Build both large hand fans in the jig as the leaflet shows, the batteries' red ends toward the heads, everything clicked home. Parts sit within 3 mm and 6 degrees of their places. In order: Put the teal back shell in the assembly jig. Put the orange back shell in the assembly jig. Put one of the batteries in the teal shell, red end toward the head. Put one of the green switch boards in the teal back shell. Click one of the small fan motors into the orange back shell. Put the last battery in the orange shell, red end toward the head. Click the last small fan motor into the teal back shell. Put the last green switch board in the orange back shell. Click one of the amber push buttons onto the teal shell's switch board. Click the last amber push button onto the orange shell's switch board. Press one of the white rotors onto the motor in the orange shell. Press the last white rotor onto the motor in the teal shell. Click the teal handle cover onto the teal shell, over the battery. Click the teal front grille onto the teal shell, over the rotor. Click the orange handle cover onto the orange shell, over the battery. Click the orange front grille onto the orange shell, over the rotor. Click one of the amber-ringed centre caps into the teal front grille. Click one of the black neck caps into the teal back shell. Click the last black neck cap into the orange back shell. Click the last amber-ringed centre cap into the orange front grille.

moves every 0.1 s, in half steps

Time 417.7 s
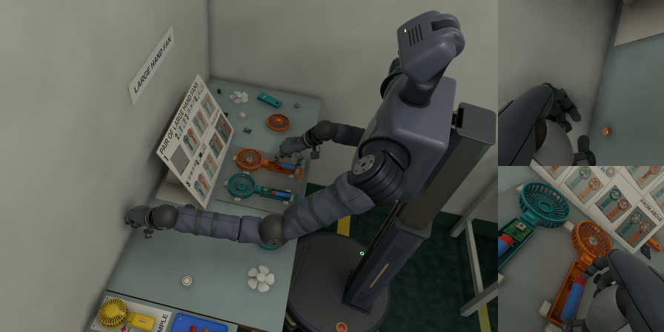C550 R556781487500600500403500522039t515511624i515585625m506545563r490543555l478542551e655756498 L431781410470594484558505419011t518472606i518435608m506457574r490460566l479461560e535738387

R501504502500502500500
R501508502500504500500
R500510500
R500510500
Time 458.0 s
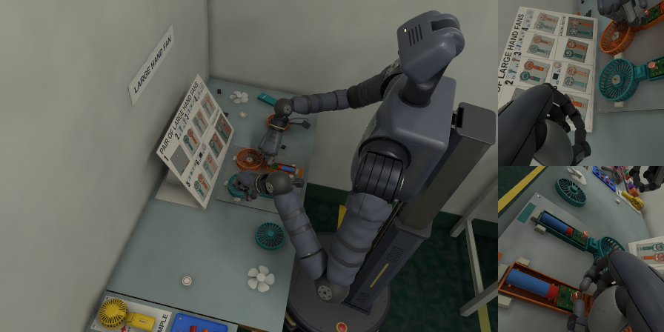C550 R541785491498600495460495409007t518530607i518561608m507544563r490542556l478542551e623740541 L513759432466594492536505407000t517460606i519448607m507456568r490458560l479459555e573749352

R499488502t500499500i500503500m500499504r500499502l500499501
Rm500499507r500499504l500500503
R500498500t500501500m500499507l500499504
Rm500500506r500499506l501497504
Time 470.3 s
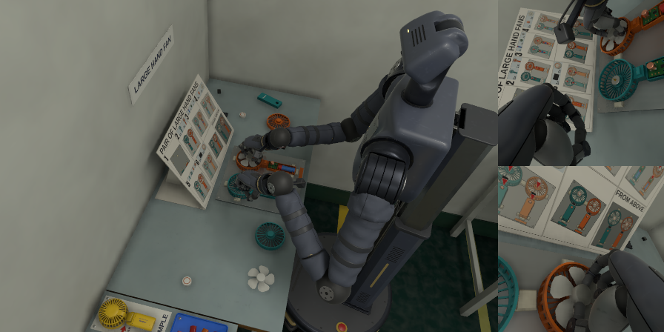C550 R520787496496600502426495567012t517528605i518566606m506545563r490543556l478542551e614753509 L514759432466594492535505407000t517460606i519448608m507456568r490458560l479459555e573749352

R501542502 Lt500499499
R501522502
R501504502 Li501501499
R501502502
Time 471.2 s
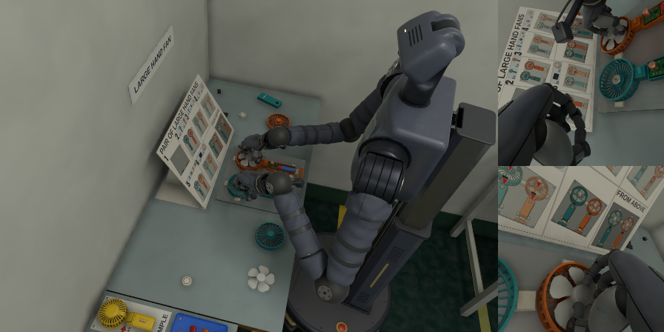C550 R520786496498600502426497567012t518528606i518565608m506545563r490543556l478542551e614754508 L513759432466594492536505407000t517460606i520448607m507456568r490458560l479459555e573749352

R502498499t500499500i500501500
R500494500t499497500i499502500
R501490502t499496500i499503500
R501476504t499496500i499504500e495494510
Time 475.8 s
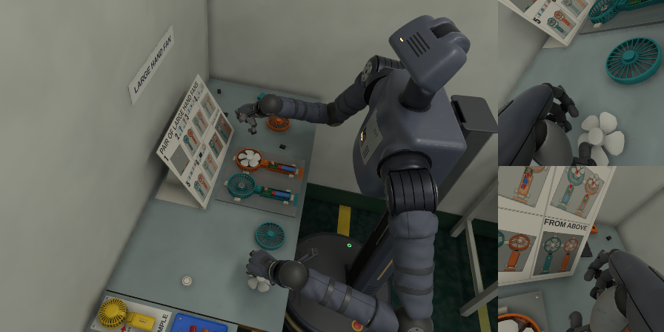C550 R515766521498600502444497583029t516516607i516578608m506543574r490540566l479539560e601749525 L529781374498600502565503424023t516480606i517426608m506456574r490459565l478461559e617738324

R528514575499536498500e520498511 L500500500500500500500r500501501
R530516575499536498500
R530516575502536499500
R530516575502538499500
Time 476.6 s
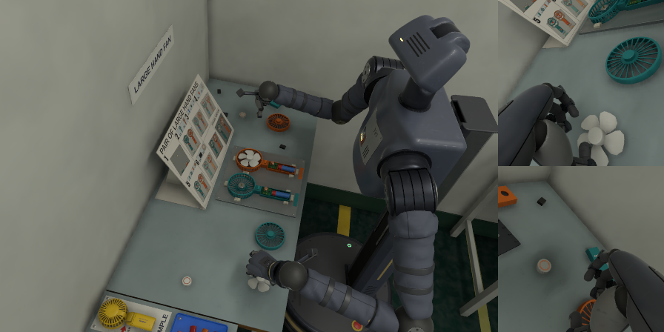C550 R529773554500600502498498600029t516516607i516578608m506543574r490540566l479539560e608748528 L529781374498600502565503424023t516480606i517426608m506456574r490460566l479461559e617738324

R528514575500536500500e498496509
R528514575500536500500e494494508
R530514575502538499500e490492509
R530514575502538499500
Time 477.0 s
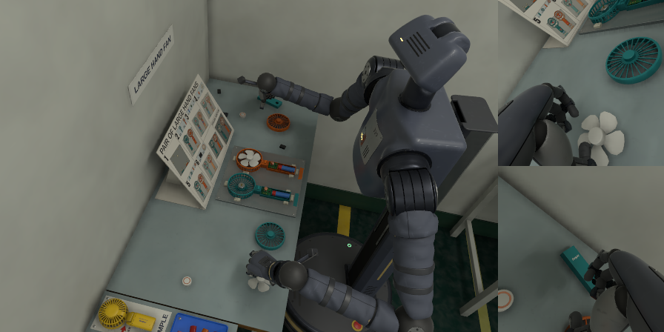C550 R536776571501600502526498597029t516516607i516578608m506543574r490540566l479539560e607747530 L529781374498600502565503424023t516480606i517426608m506456574r490460566l479461559e617738324

R530514575500536500500
R529514573500536500500
R525512566502532499500
R519510553502524499500
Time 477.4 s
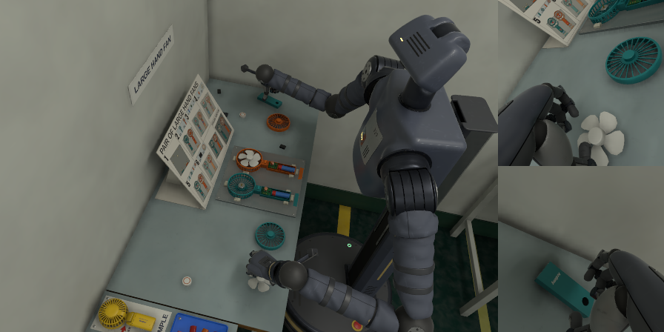C550 R542779585501600502548498587029t516516607i516578608m506543574r490540566l479539560e603745533 L529781375498600502565503424023t516480606i517426608m506456574r490460566l479461559e617738324

R513506530500514500500
hold
hold
hold
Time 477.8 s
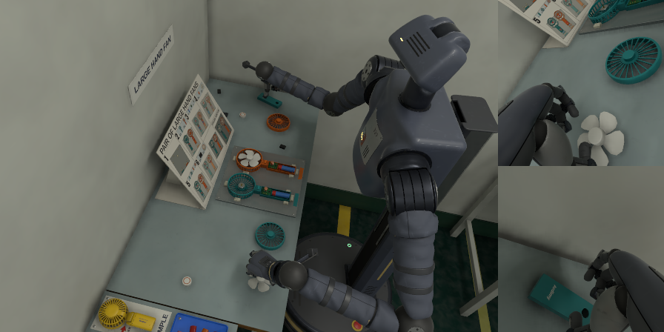C550 R544780590501600502556498583029t516516607i516578608m506543574r490540566l479539560e601744534 L529781374498600502565503424023t516480606i517426608m506456574r490460566l479461559e617738324

L498518501
L496536501
L496544501
L498544501
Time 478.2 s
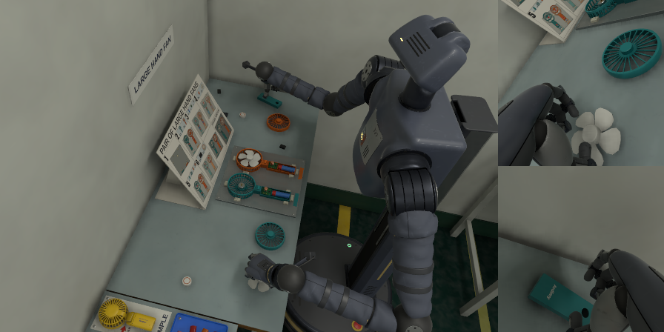C550 R544780590501600502556498583029t516516607i516578608m506543574r490540566l479539560e601744534 L529787375498600502565503424023t516480606i517426608m506456574r490460566l479461559e617740326

L500538500
L502526499
L500512500
L500504500
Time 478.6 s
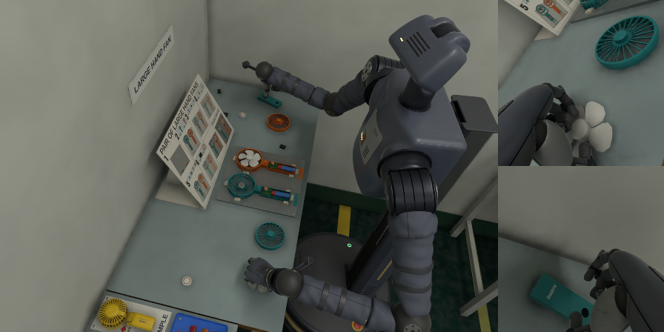C550 R544780590501600502556498583029t516516607i516578608m506543574r490540566l479539560e601744534 L529793375498600502565503424023t516480606i517426608m506456574r490460566l479461559e618741327

hold
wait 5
Lt501495500i501505500
hold
Li501505500
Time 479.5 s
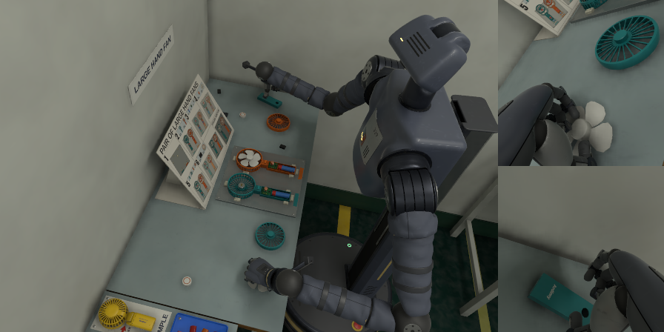C550 R544780590501600502556498583029t516516607i516578608m506543574r490540566l479539560e601744534 L529793375498600502565503424018t517477606i517430607m506456574r490460566l479461559e618741327

Li500505500
Lt500498500i500505500
Li500502500
Lt500497500i500499500
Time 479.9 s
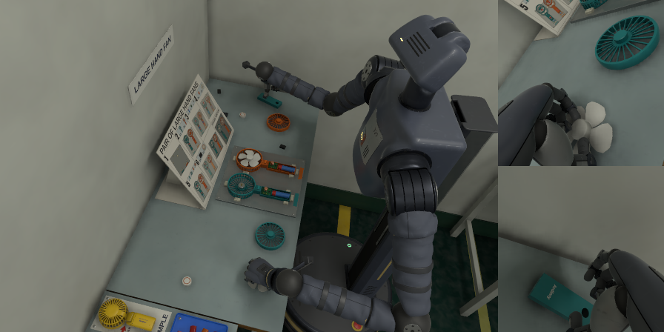C550 R544780590501600502556498583029t516516607i516578608m506543574r490540566l479539560e601744534 L529793375498600502565503424014t517474606i517434608m506456574r490460566l479461559e618741327

Lt500498499i500504498
Lt501492497i502511495m500500497r500500497l500500498
Lt501486495i503517492
L501494502t502485494m501500497r500500497l500500497
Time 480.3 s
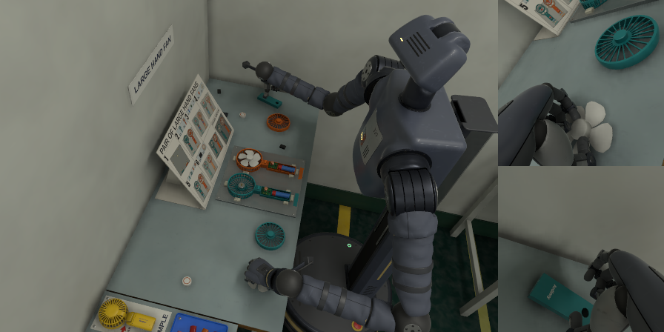C550 R544780590501600502556498583029t516516607i516578608m506543574r490540566l479539560e601744534 L529793375498600502565503424012t517473606i518434607m506456572r490460564l479461558e618741327

L499474511t501484494i503517492m501500497r500500497
L494458529500498500500m500500497r500500497l501499498
L485460563500494500500m500500497r500500497l501499498e476530534
L481472593500490500500m500500497r500500497l500499498e468546561
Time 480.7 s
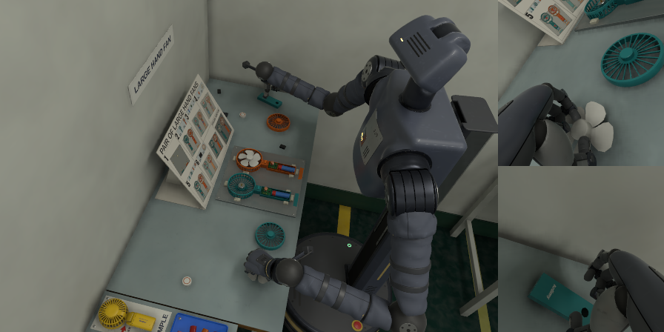C550 R544780590501600502556498583029t516516607i516578608m506543574r490540566l479539560e601744534 L528787379498600502566503425012t518473607i517435608m506456568r490460561l479460555e615743330

L478480606500488500500e464548577
L477486609500490500500t501484492m500500497r500499498l500500498e462546584
L479490608500490500500e461540590
L478492606500488500500m500499498r500499498l500499498
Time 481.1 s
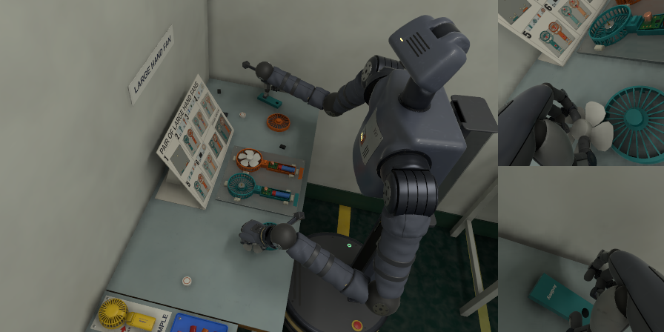C550 R544780590501600502556498583029t516516607i516578608m506543574r490540566l479539560e601744534 L523783403498600502572503430012t518472606i517435608m507456565r490460558l479459553e607754348

L478492606500488500500
L479492608500490500500e454516573
L479490608500490500500t500484493m500500499r499498499e439504549
L478492606501488502500e427496535
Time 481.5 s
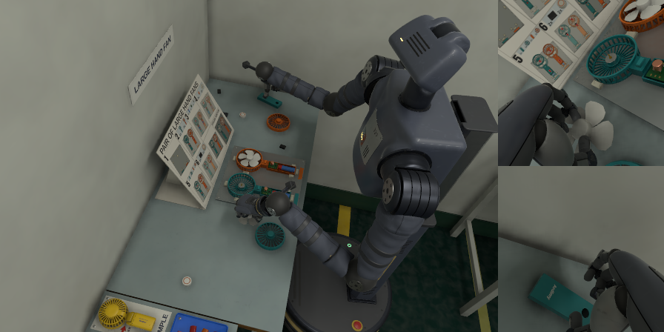C550 R544780590501600502556498583029t516516607i516578608m506543574r490540566l479539560e601744534 L518781430498600501578502438012t519472606i517435608m507455563r490458556l478458551e596757365

L478492606502488501500e423490537
L480494604502490499500e420484542
L480496604502490499500e420478546
L482502590500490500500e440482552
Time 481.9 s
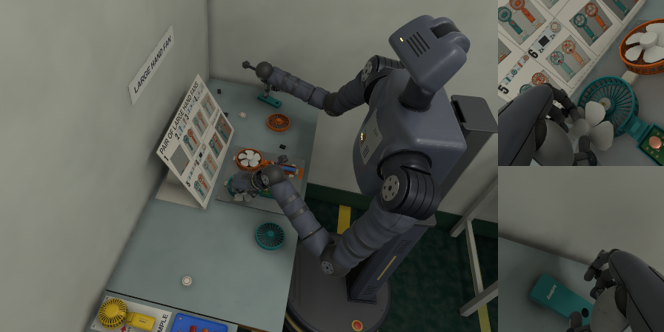C550 R544780590501600502556498583029t516516607i516578608m506543574r490540566l479539560e601744534 L514780453498600502583503445012t519472606i517435608m507455562r490457556l478458551e578754375

L487510564500492500500e473490549
L492514538
L498510515
hold
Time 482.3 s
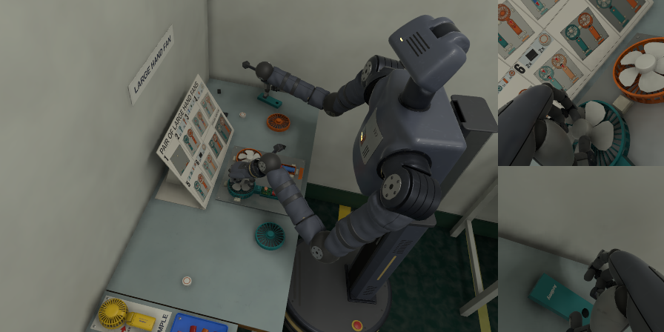C550 R544780590501600502556498583029t516516607i516578608m506543574r490540566l479539560e601744534 L512782463498600501585502448012t519472606i517435608m507455562r490457556l478458551e575752382

L500500500
hold
L500500500t499484492
hold
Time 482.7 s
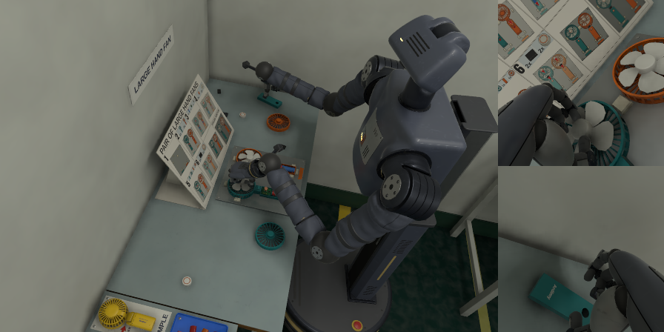C550 R544780590501600502556498583029t516516607i516578608m506543574r490540566l479539560e601744534 L512782463498600501585503447012t518472606i517435608m507455562r490457556l478458551e575752382

hold
L502504499500502500500
L502508499500504500500
L502510499500504500500
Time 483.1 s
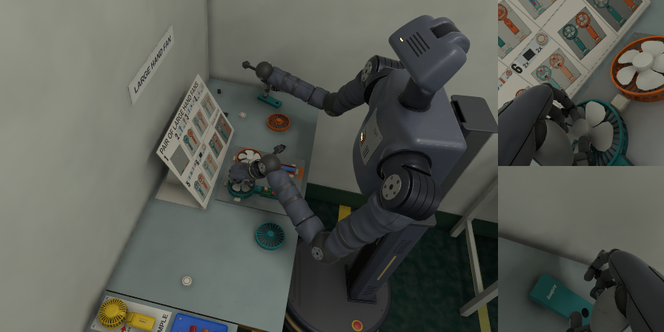C550 R544780590501600502556498583029t516516607i516578608m506543574r490540566l479539560e601744534 L512783463498600502584503446012t518472606i517435608m507455562r490457556l478458551e575752382

L501508498
L499506498
L500506500
hold
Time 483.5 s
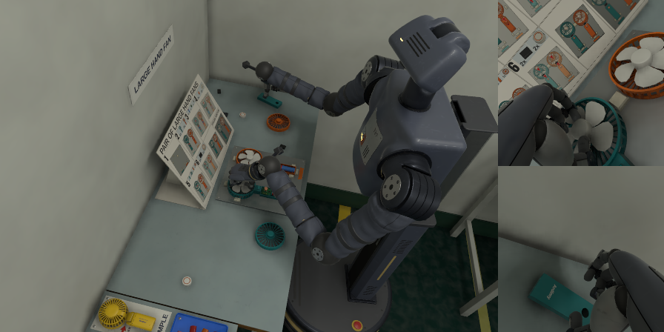C550 R544780590501600502556498583029t516516607i516578608m506543574r490540566l479539560e601744534 L512785463498600502584503445012t518472606i517435608m507455562r490457556l478458551e575752381

L500502500
hold
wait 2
L500506500
R500502500 L500512500
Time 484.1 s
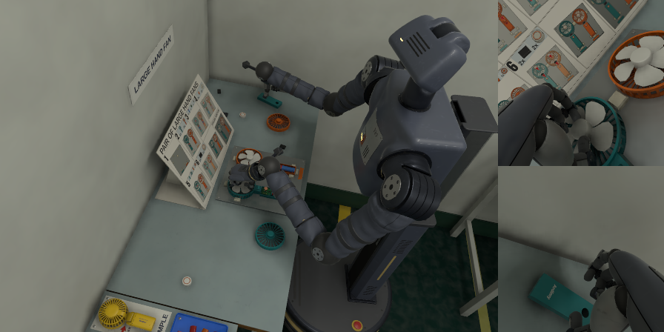C550 R544780590501600502556498583029t516516607i516578608m506543574r490540566l479539560e601744534 L512786463498600502584503446012t518472606i517435608m507455562r490457556l478458551e575752381

R499518498 L502520499
R499536498500502500500 L502532499
R498546501 L502540499t501484493
R494546502 L501548498
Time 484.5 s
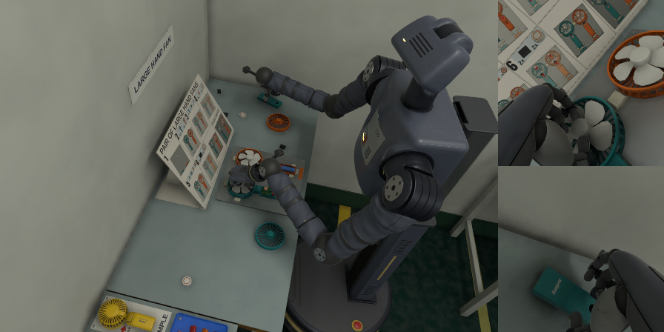C550 R544786590501600502556498582029t516516607i516578608m506543574r490540566l479539560e601745532 L512786463496600503584505446012t518472605i517434607m507455562r490457556l478458551e576752382

R494540502
R494530502 L501542498
R495518504e503500503 L501524498
L501504498
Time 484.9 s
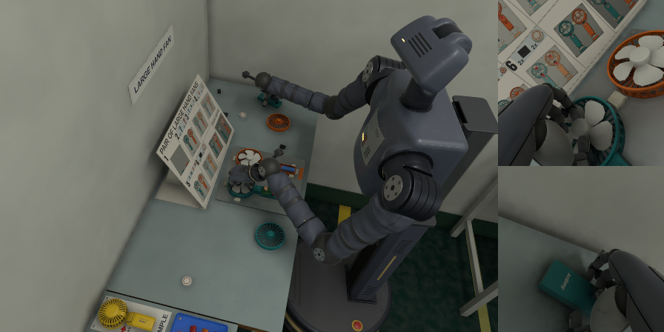C550 R544792590501600502556498583029t516516607i516578608m506543574r490540566l479539560e601746531 L512786463497600503584504445012t518472605i517434607m507455562r490457556l478458551e576753382

L501500498
hold
hold
hold
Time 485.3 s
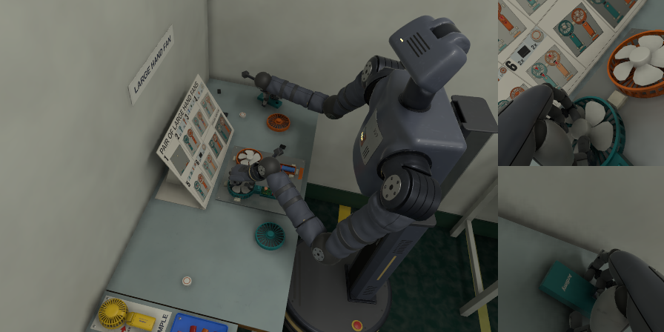C550 R544793590501600502556498582029t516516607i516578608m506543574r490540566l479539560e601746531 L512786463498600502584503445012t518472606i517435608m507455562r490457556l478458551e575753382

hold
Rt500505500i500496500 L500500500t501488495i503513494
Rt500506500i500495500 L500498500t500496498i501505498
Ri500495500 L500494500t500501500i500499500
Rt501503499i501495500 L501490498t499502500i499498500
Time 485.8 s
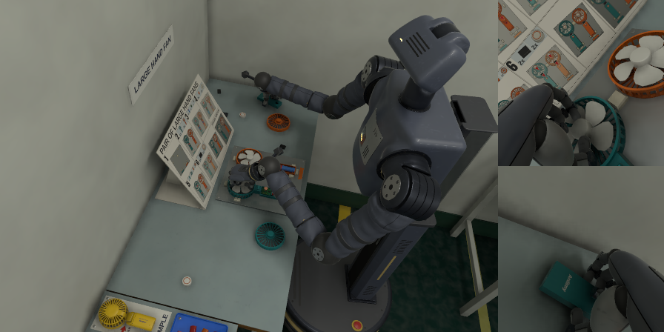C550 R544793590501600502556498583022t516521607i516573608m506543574r490540566l479539560e601746531 L512785463498600502584503445013t518473606i518433608m507455562r490457556l478458551e575753382

Rt500500499i500497499 L504474491t499504501i499497500
Rt500506498i501492497m500500497r500500497l500500498 L510462478t499505501i499496500
Rt500512497i502488495 L527466449t499505500i499494500m500501505r500500503l501502502e510504449
R501496498t501513496i502488495m500500497r500500497l501500497 L543478419500502500500m500501506r500501504l500501503e521504413
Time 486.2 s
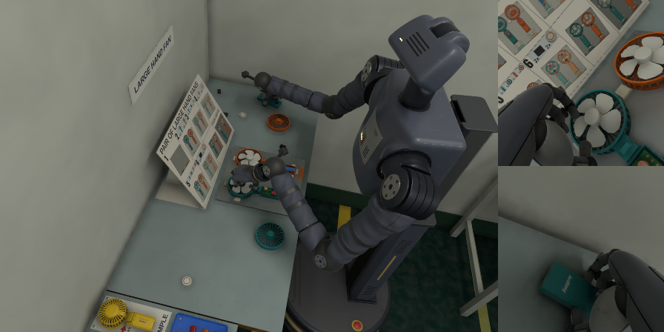C550 R544793590501600502556498583021t516521607i517571607m506543572r490540564l479539558e601746531 L516779455497600502584503445022t517479607i517428608m507456565r490458558l478459553e576753376

R502478491502498499500t502515496i503486495m500500497r500500497 L550490405m500499507r500502507l500502506e533502399
R500462485502494499500t502515495m500500497r500500497l501501497 L551498402500502500500m500500506r500501504
R501466473500480500500i502486495m500500497r500500497 L552500404500502500500m500500505r500499503l500500503
R501478460500468500500m500500497r500500497l500500498 L552502404r500500502l501500502
